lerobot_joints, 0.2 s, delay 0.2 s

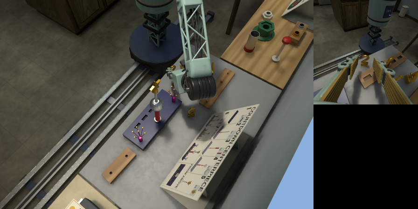R joints 44 71 51 -6 106 -6, 586 -574 112, -60 45 -66, 59 80 0, 51. Torso joints 156. Base. Camera 980 -1179 1077, -32 36 -87, 79 61 -4
{"j1.pos": 43.6, "j2.pos": 71.3, "j3.pos": 51.2, "j4.pos": -5.6, "j5.pos": 106.0, "j6.pos": -6.4, "grip.pos": 29, "t1.pos": 155.7, "forward.pos": 0.0, "left.pos": 0.0, "turn_left.pos": 0.0}

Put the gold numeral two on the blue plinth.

{"j1.pos": 43.9, "j2.pos": 69.8, "j3.pos": 58.3, "j4.pos": -5.6, "j5.pos": 100.3, "j6.pos": -6.0, "grip.pos": 29, "t1.pos": 155.7, "forward.pos": 0.0, "left.pos": -0.1, "turn_left.pos": 0.0}
